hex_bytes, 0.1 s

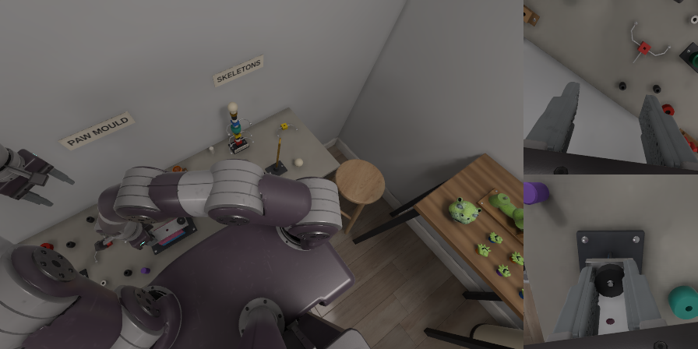R -386 812 154, 0 100 0, -68 0 74, 26. L -528 551 225, 0 100 1, -49 1 -87, 58. Base. Camera 888, 0 90 44, 100 0 0

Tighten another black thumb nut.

80080080080080080090B800800800800800800617800800800
